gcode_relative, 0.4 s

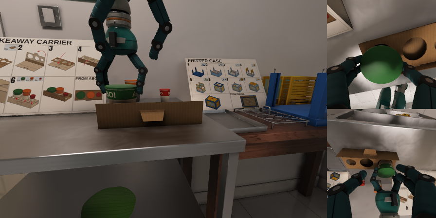R 381 270 177, 30 40 -87, -79 62 1, 66, tips 0 -42 146, 12 41 147, -12 41 147. L 445 380 97, 2 4 -100, 42 -91 -3, 79, tips 0 50 145, 12 -46 147, -12 -46 147. Base. Head 34 13. Camera 170 53 135, 80 55 -23, 57 -82 0

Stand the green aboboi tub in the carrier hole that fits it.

T1 G91 G1 X0.0 Y0.0 Z0.0 A0.0 B0.0 C0.0 S66.4
T2 G91 G1 X1.4 Y0.7 Z-25.1 A0.0 B0.0 C0.0 S63.9
